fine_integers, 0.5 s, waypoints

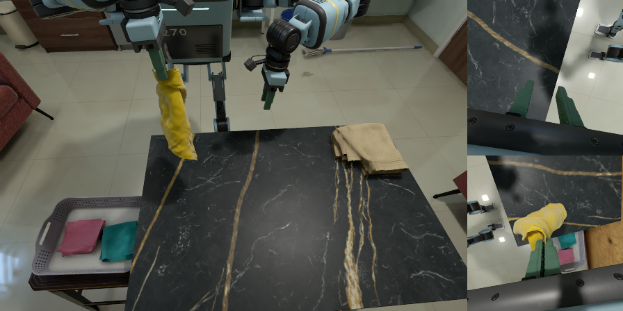R 568 -23 1134, 11 7 -99, 99 0 12, 2. L 443 256 921, 12 -13 -98, -99 -1 -12, 37. Base. Camera 1046 97 1471, -58 5 -81, 8 100 1
56814,-2275,113432,21856,22033,2040,226,44269,25609,92096,22156,-21997,2777,3681,0,0,0

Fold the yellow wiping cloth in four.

56639,-2167,113533,21833,22031,2043,25,44153,25632,92125,22157,-21999,2793,3681,-44,24,3
